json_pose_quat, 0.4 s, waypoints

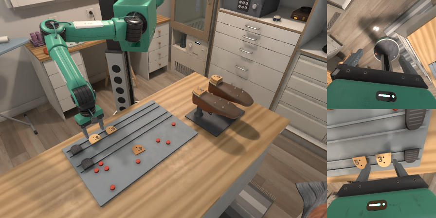R -27 -754 70, 1 0 -100, -63 -78 -1, 68. L 415 184 371, 0 0 -100, 0 -100 0, 110. Base. Camera 376 -1391 797, -9 75 -65, 99 12 0
{"right": {"position": [-0.027, -0.754, 0.070], "rotation": [0.002, -0.943, 0.332, -0.003], "gripper": 0.068}, "left": {"position": [0.415, 0.184, 0.371], "rotation": [0.000, -1.000, 0.000, -0.002], "gripper": 0.110}, "base": [0.000, 0.000, 0.000]}

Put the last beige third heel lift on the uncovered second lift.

{"right": {"position": [-0.030, -0.760, 0.031], "rotation": [-0.001, -0.937, 0.349, 0.001]}, "left": {"position": [0.416, 0.184, 0.371], "rotation": [0.000, -1.000, 0.000, -0.001]}}
